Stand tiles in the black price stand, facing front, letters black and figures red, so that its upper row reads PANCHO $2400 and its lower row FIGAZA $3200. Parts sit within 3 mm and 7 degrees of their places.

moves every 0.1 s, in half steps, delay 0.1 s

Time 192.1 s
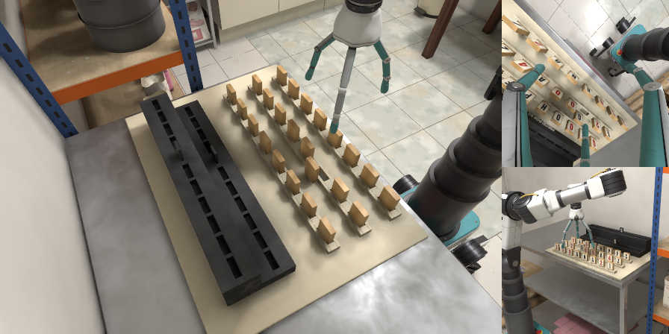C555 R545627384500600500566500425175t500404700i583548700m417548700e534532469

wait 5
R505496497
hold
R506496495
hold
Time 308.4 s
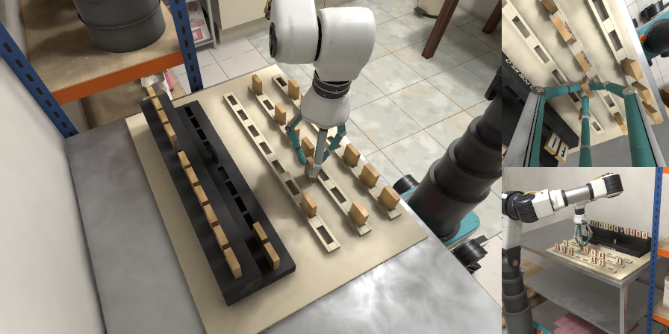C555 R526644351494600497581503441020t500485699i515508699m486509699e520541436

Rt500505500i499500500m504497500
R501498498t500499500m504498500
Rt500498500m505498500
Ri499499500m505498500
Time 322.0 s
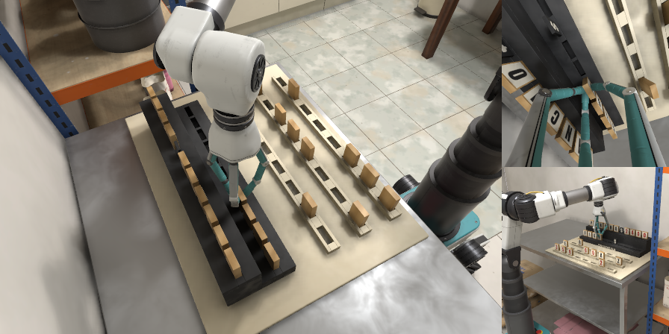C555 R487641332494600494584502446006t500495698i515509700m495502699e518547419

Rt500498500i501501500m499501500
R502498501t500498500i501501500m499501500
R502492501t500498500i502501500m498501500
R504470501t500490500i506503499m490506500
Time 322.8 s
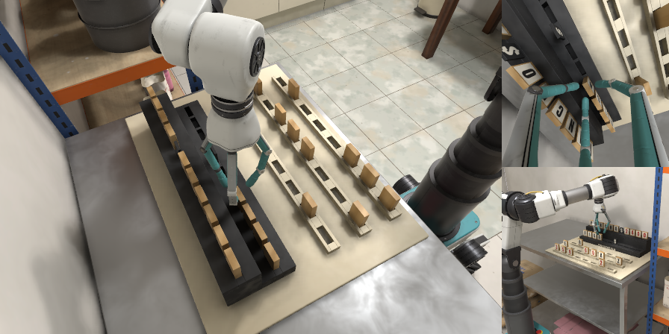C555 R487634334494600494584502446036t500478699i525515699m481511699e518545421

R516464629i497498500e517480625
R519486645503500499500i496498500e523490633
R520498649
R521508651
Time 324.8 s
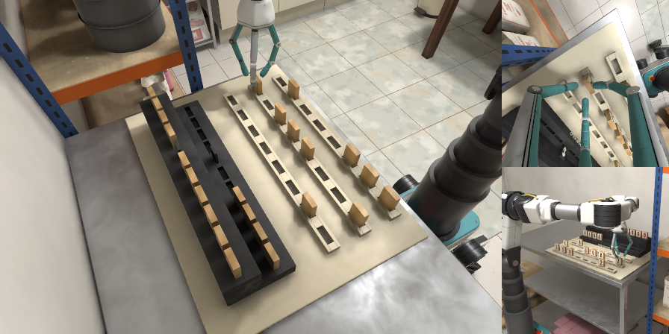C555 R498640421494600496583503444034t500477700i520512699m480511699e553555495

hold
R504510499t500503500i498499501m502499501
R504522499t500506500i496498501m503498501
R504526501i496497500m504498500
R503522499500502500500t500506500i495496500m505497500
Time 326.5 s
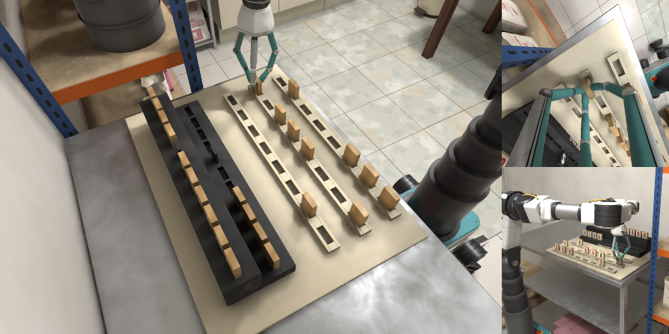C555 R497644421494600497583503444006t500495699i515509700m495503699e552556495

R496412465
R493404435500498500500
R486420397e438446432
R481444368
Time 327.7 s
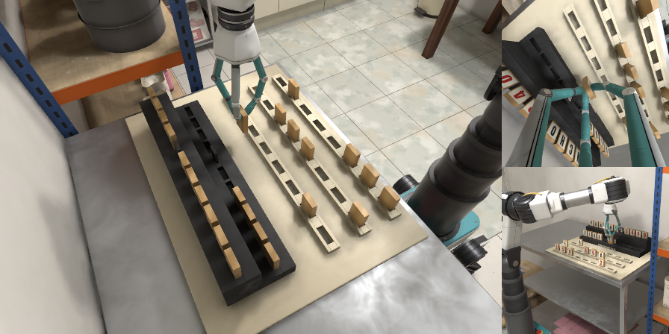C555 R488628372494600496584503445005t500496699i515509700m496503699e526541457

R478514350497498501500e467512366
R482522366e474518376
R488532404e486522412
R494538439497500501500
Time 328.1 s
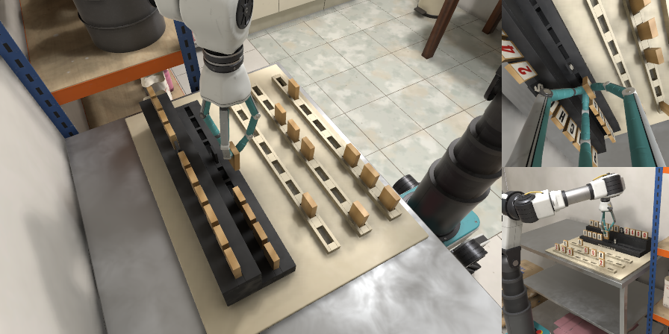C555 R484630349494600496584502446005t500496699i515509700m496503699e520542434

R498532472
hold
hold
hold
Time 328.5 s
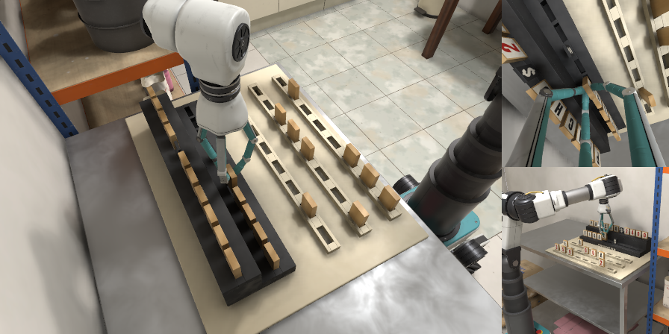C555 R483636342494600495584502446005t500496699i515509700m496503699e519544427

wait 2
R503500499
R503502499
R503506499
R503510499
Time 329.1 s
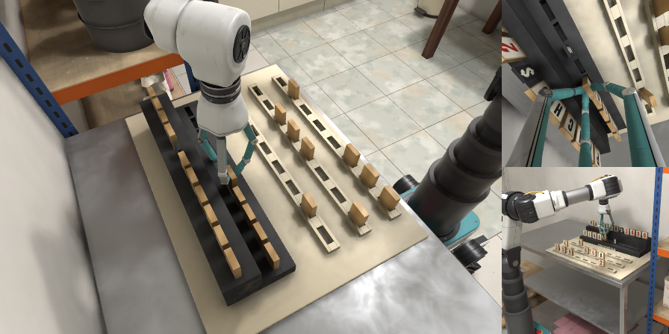C555 R483636341494600494584502446005t500496699i515509700m496503699e518545427

R503512499
R503514499
R504514499
R504514499
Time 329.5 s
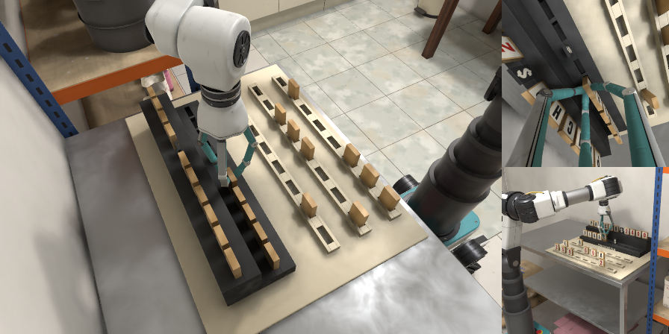C555 R483638341494600494584502446005t500496699i515509700m496503699e518546427

R504512499
R503508499
R503504499
hold
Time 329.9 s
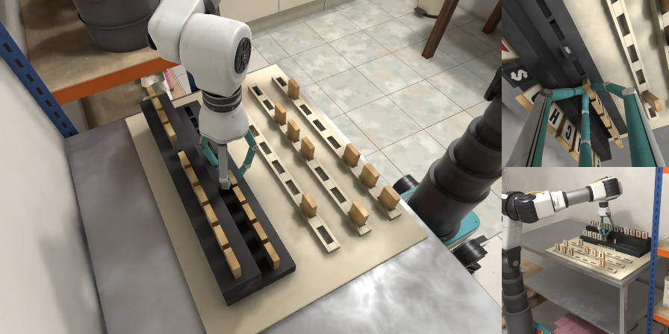C555 R483641341494600494584502446005t500496699i515509700m496503699e518547427

hold
R503500499t500507497i488493496m509495496
R501500498t500501500i499499500m501500500
Rt500499500i501501500m499501500
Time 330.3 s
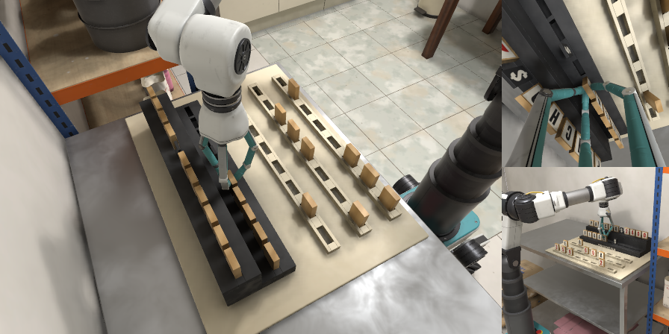C555 R483641341494600494584502446006t500496699i515509700m496503699e518547427

Rt500499500i501501500m499501500
R503498499t500498500i501501500m499501500
R503492499t500498500i501501500m498501500
R504472501t500489500i506503499m491505500
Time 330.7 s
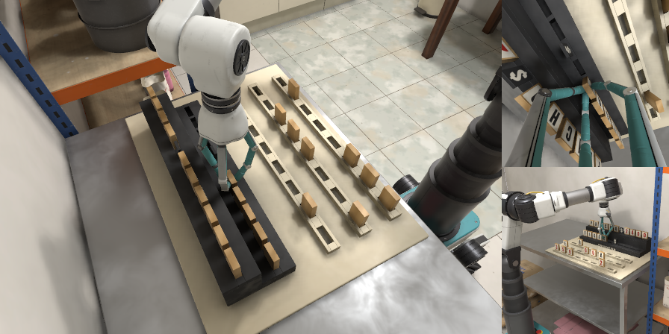C555 R483641341494600494584502446011t500493699i518511701m494504699e518547426

R506450506t500484500i509505499m487507500
R517432524i506503499m489506500
R529428547i501501500
R545444577i498498500
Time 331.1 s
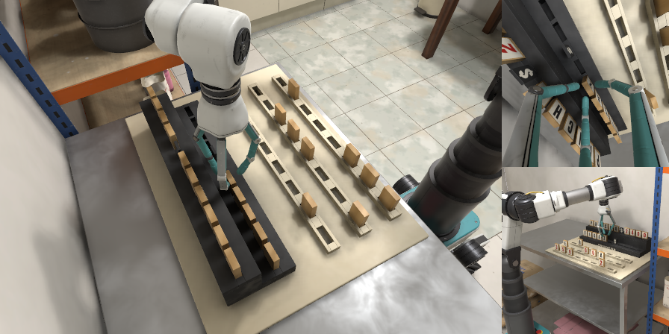C555 R483636342494600494584502446036t500478699i525515700m482511699e519544428

R558466600503500499500i497498500
R566488615i496498500e528488618
R570502623503502499500
R570510623i498499500
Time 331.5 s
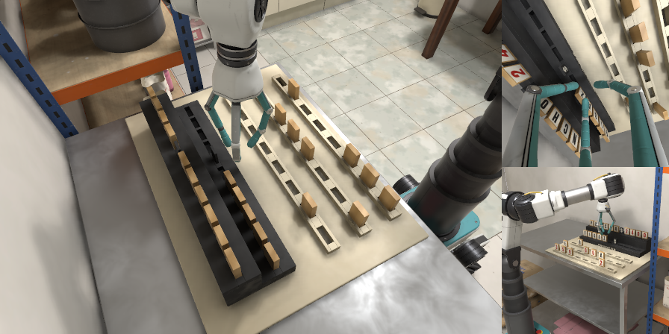C555 R490629355494600495584503446036t500477699i522513700m480512699e522541443

R572516624503502499500
R572518624
R571520621
R567524614504502499500
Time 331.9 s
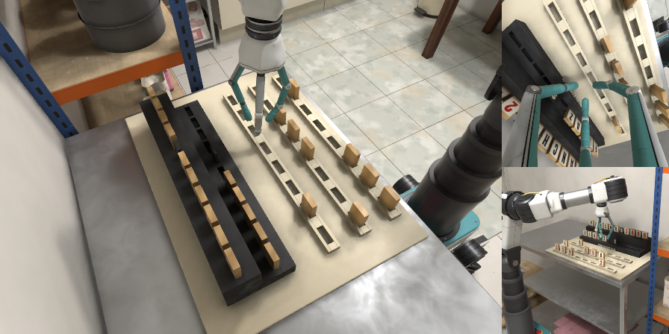C555 R501631374493600495583503445034t500477699i520512700m480512699e528542462

R559530598
R543536570
R527540542
R515530519
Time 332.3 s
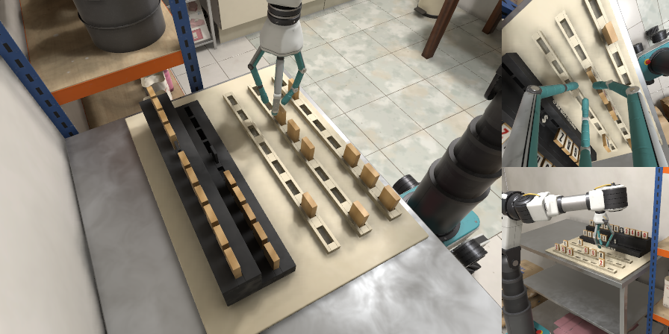C555 R510636391493600496583504444034t500477699i520512700m480512699e537547477

hold
hold
hold
hold
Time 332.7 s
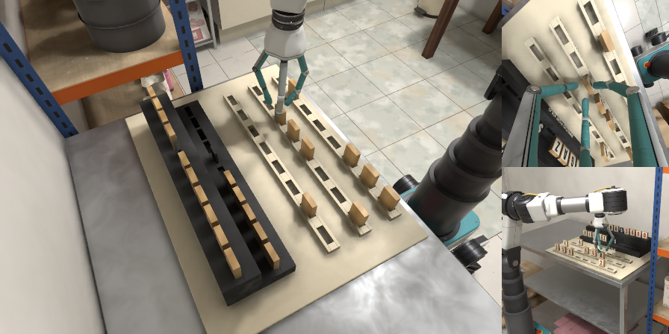C555 R512640393494600497583504444034t500477699i520512700m480512699e538548479

hold
R503512499t500504500i496497500m504498500e501502503
R503522499500502500500e499502497
R502526501t500504500i496497500m504498500
R501520498t500504500i496498500m504497500
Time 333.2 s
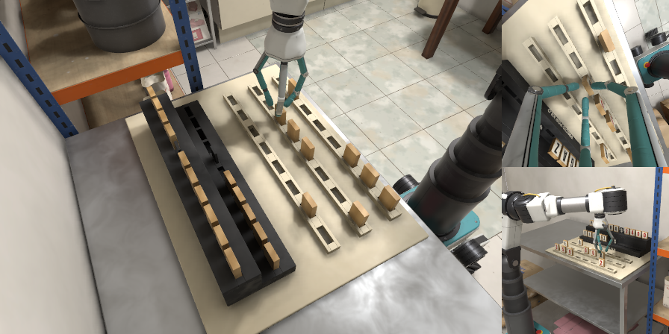C555 R512641393494600497583503444027t500480699i517510700m483510699e538548479

R501512498t500504500i495498500m504497500
Rt500504500i495498500m504498500
Rt500504500i499500500m504498500
R501500498t500504500m505498500
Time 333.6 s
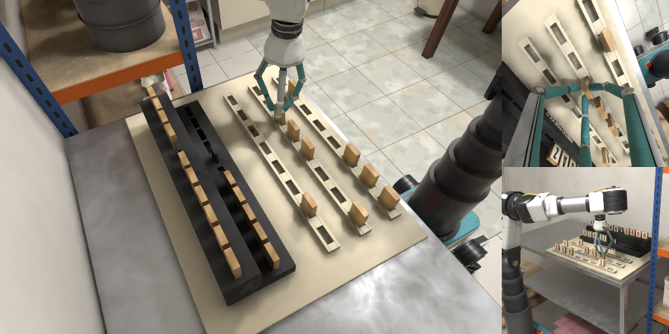C555 R511644393494600497582503444018t500484699i513508700m487507700e537549478

Rt500505500m500501500
R501498498t500505500
Rt500505500
Rt500502499i495497498m504497499
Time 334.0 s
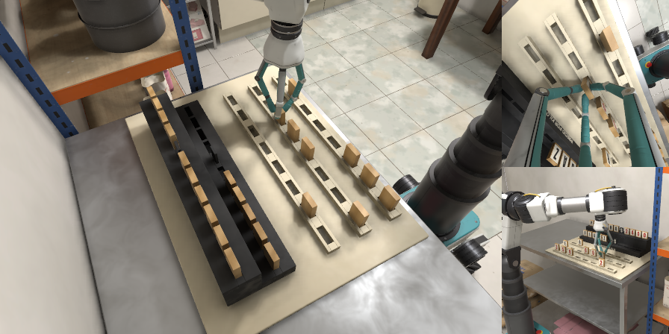C555 R511645393494600497583503444015t500489700i515509700m489507700e537549478

R503494499t500506497i488492495m511493496
R503488499t500510495i482488492m517490493
R501468498t500512495i480487492m515494494
R498446493i480487492m511498497
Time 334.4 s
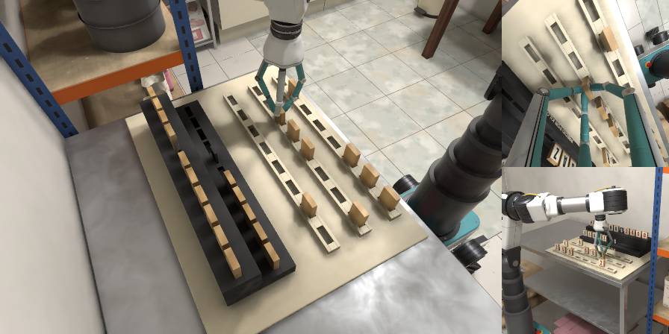C555 R511644393494600497583503444007t500492698i514509699m494501697e537549478

R484420476i482487493m510499497
R468406454m511500497
R450402432i483486492e469458444
R439408416498498499500e463452425
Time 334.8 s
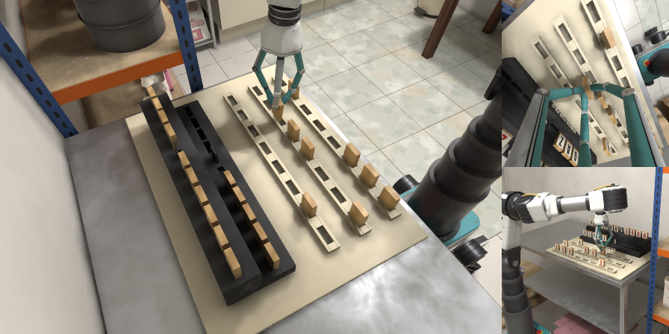C555 R509635391494600497582503444006t500493698i513509700m495501697e536546477

R430416404
R427424399i483485492m511501496
R424428396497498501500
R424434396497498501500
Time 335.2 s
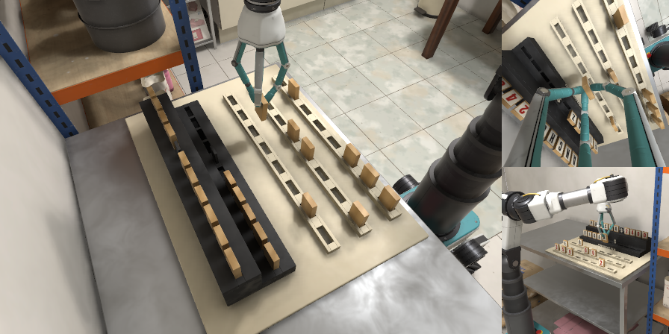C555 R498622378494600496583503444006t500494698i514509700m495502697e530539464

R424448396i481489492m512494495
R427472399497498501500
R436514410
R446558426497498501500
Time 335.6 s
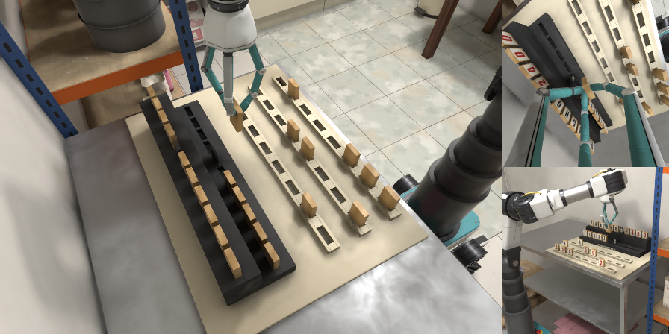C555 R486613362495600495583502445006t500494697i514509700m495501697e524535447

R464592449e480542445
R478610470
R490602484
R498586493
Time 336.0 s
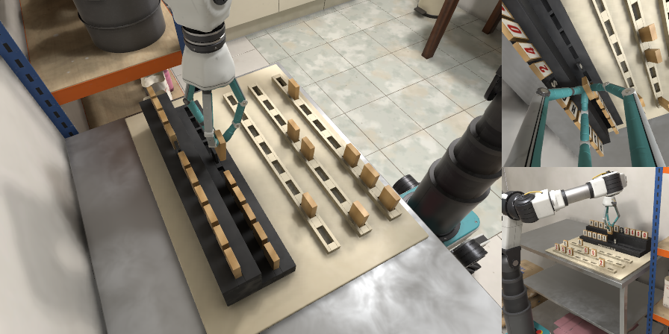C555 R479624352495600495584501446006t500494697i513509700m495501697e520540436

R501554496i483487492m512496495
hold
hold
R504500499499500502500
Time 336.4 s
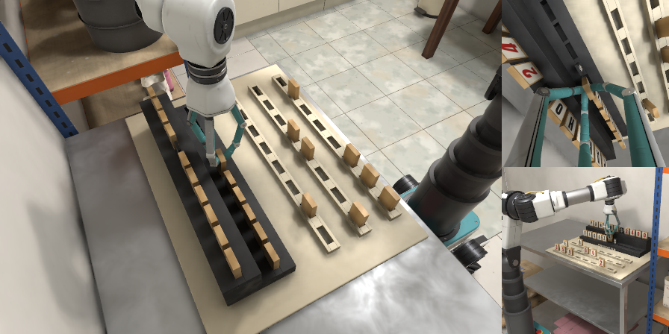C555 R478636351495600494584502446006t500494697i514509700m495501697e519545435

hold
R503498499
R503498499500500500500
R503502499501498496500
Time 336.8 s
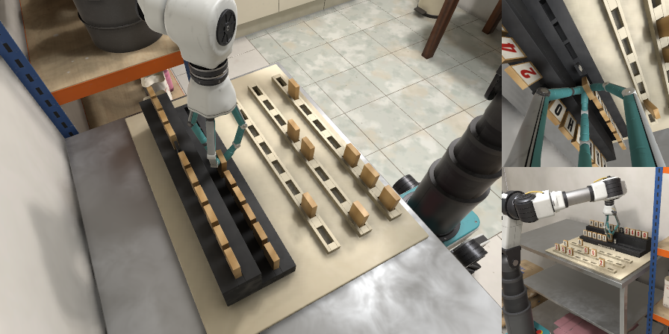C555 R478636351494600494584502446006t500494697i514509700m495501697e519545435

R504506499503496490500
R504510499i483486492m513497495
R504512499504498495500
R503512499
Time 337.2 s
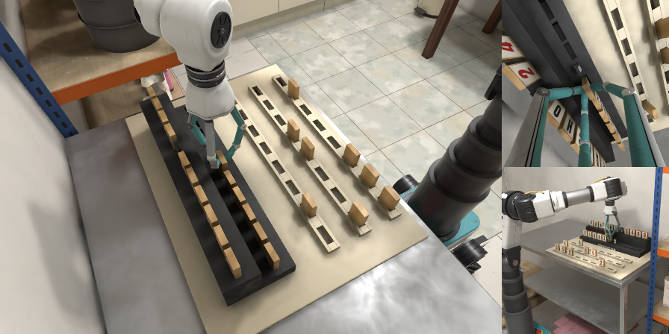C555 R478637351497600495585500447006t500494697i514509700m495501697e519546434

R503512499
R503512499
R503514499
R502512501
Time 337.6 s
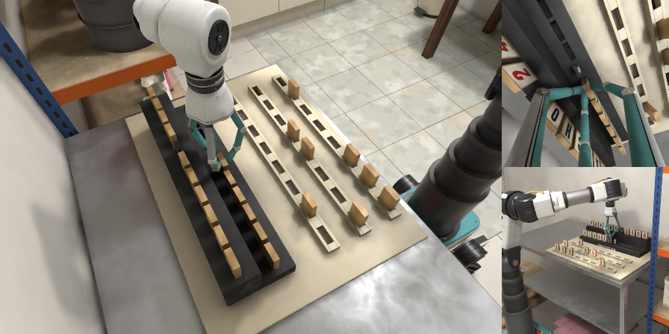C555 R478639351498600496585500447006t500494697i514508700m495501697e519547433

hold
hold
hold
hold
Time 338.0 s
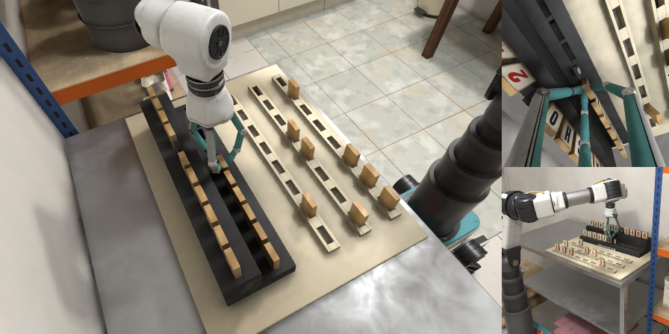C555 R478641352498600496585500447006t500494697i514508700m495501697e519548433

Rt500505498i490493496m507498498
Rt500501500i499499500m501500500
R501498496t500499500i501500500m499501500
Rt500499500i501501500m499501500
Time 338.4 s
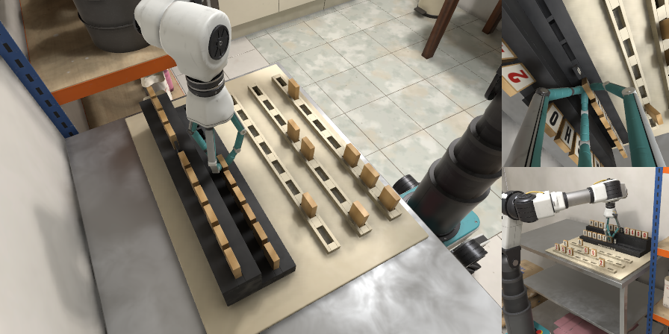C555 R478641352498600496585500447007t500493698i515509700m495501697e519548433

Rt500498500i501501500m499501500
R503492499t500497500i501501500m498501500
R506470500t500490501i506503500m491506501
R511448497t500488501i506504499m488508501
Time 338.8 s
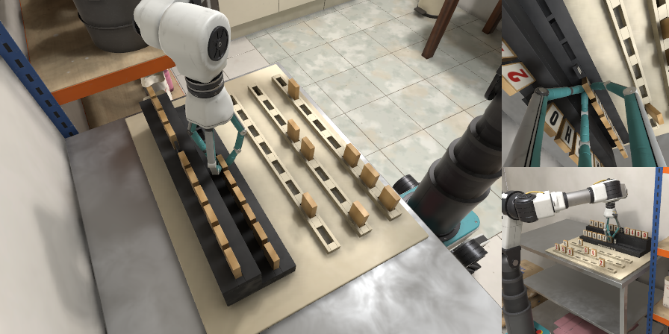C555 R478641351498600496585500447012t500490698i517510700m493502697e519548432

R536430493t500490501i503502499m490507501
R566426485i499500500m495504502
R599440479i498499500m498502501e510456516
R626462475501502503500e508464513
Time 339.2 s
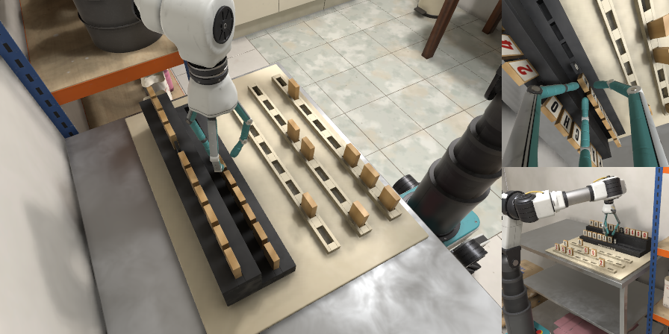C555 R482633350498600496585500447034t500478699i522513699m481511699e519544434

R641486471e506472502
R648500469e503482497
R651506468500502500500t500499500e502484482
R651510468500502500500
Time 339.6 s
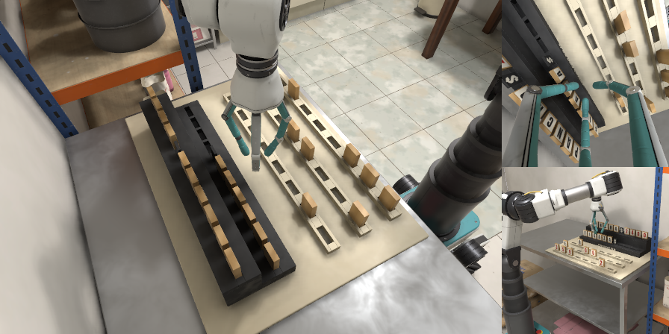C555 R501629346496600496584501446034t500477699i521512699m480511699e520538434

R651510468
R651510468502502501500
R651510468
R651510468
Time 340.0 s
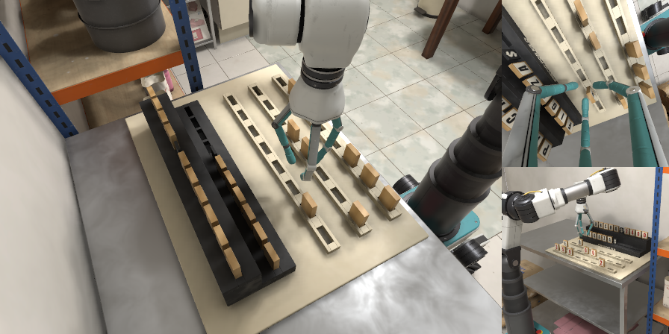C555 R523631341496600496584502445034t500476699i521512699m480511699e520536429

R651512468499500502500
R648514469499502502500e509484413
R639520471e509488411
R626528475e511496411
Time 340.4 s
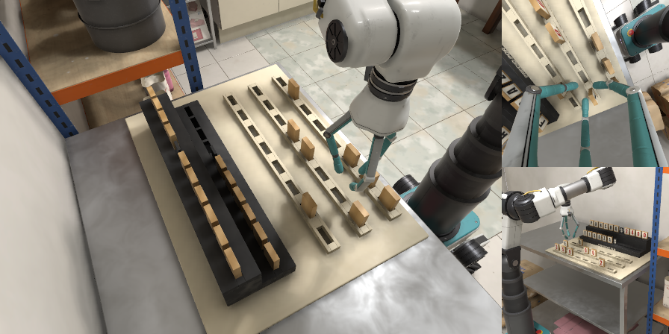C555 R545633336494600497583503445034t500476699i521512699m480511699e521533417

R592536481
R558540489500500500500
R529530495
hold
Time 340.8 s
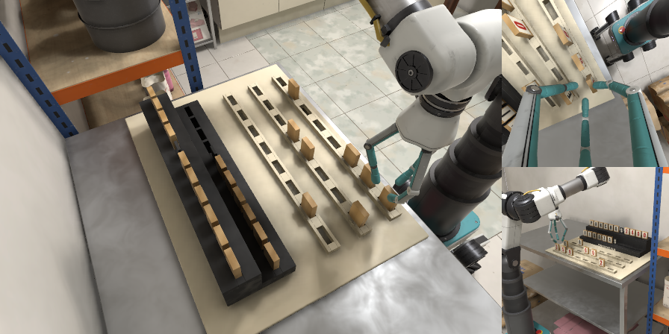C555 R561638332494600497583504444034t500476699i521512699m480511699e522533405

hold
hold
hold
R503512499t500502500i498498500m502499500
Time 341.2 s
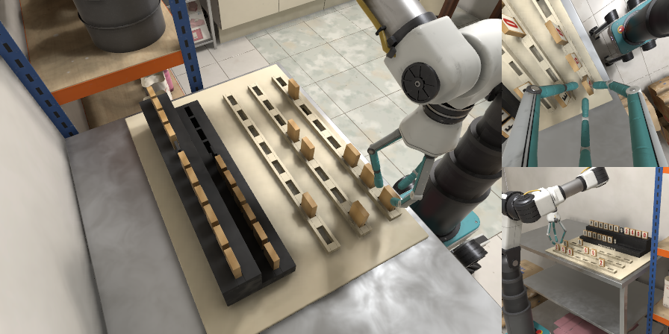C555 R563640332494600497583503444034t500476699i521512699m480511699e522534403

R503524499t500504500i496497500m504498500
R503528499500502500500i496498500m504498500
R503524499t500504500i496498500m504498500
R501514498t500504500i496498500m504498500
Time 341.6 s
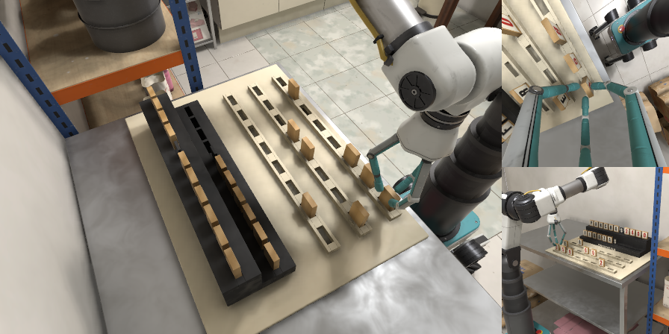C555 R563643332494600497583503444026t500480699i517510699m484509699e522536402

R501506498t500504500i496498500m504498500
Rt500504500i496498500m504498500
R501498498t500504500i499500500m504498500
R501498498t500504500m499500500
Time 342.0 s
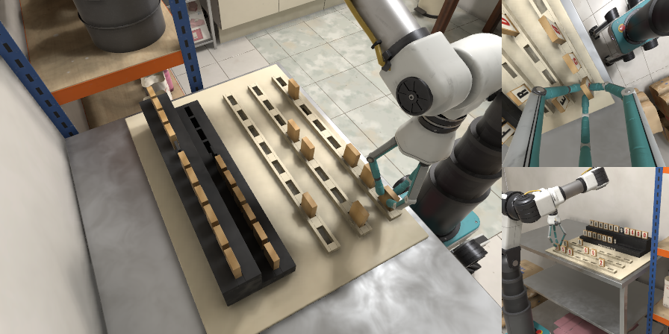C555 R562644332494600497583503444017t500485699i514508700m488507700e522537402

R499498497t500504500m499501500
Rt500505500i499499499
Rt500503499i493495498m507496498
R503496499t500507497i486491495m514492495
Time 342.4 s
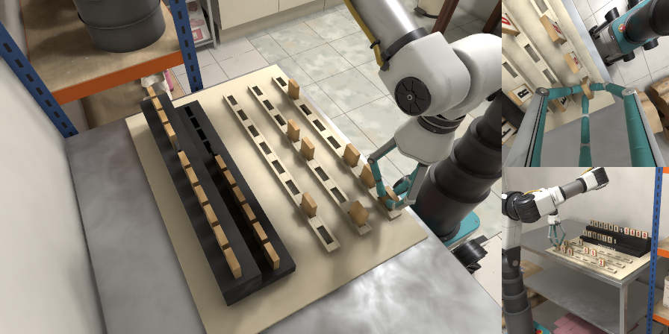C555 R562644331494600497583503444015t500490700i514509700m488507700e522537402

R503488499t500511495i480488492m518490493
R500466500i480488491m513496495
R493440502i480487491m509501497
R469420513i483487493
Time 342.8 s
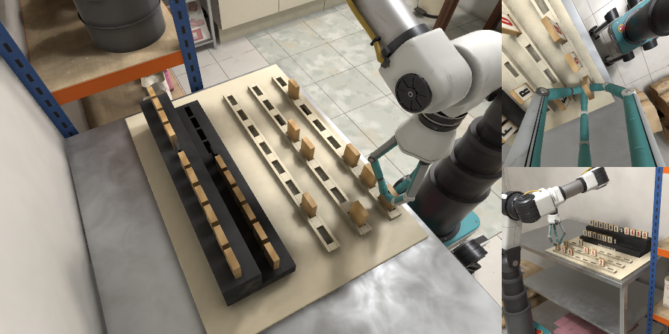C555 R562642331494600497583503444007t500492698i513509699m495500697e522536402

R440414525500498500500
R406426539i484486493m510502498e497472610
R381444550i483485492
R365456554m510503497
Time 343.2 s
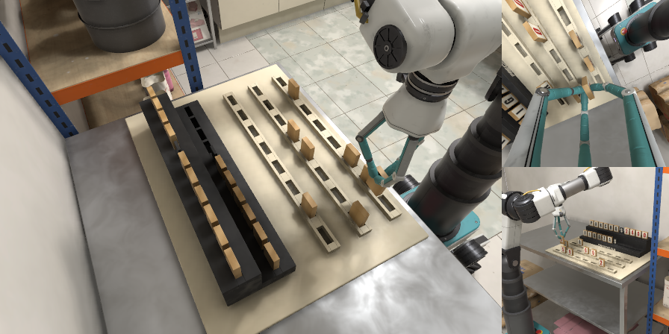C555 R552630335494600496583503444007t500493697i513509700m495501697e522531413

R360464558500498500500
R357466560
R357468560498498499500i481489492m511495495
R355468559
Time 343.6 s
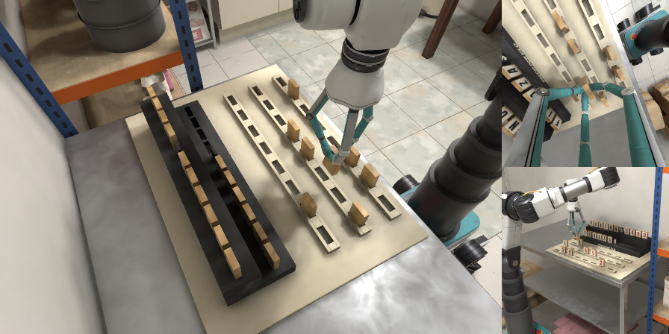C555 R531625344495600496583502445006t500493697i514508700m495502697e522532431

R356468557
R357468560e511512564
R357468560499500502500e511508552
R357468560499498502500i483487493m512497496
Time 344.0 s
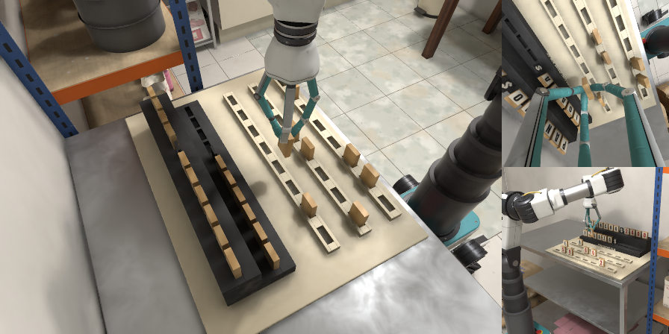C555 R509620354496600495584501445006t500493697i513509700m495500696e523535443

R356466557
R358468558
R363472555
R381498550499500502500
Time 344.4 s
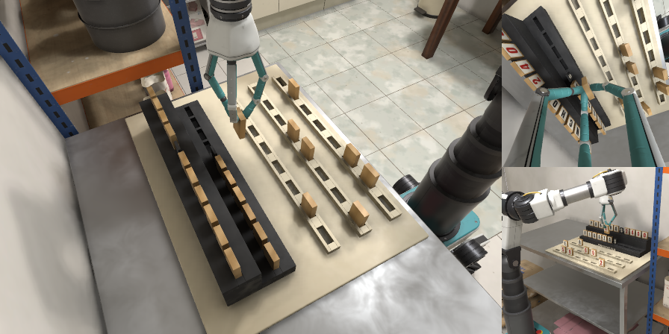C555 R486616363496600495584501446006t500493697i513509700m495500696e524536448

R401530542
R430576530
R452604518499500502500
R476610509e488548492
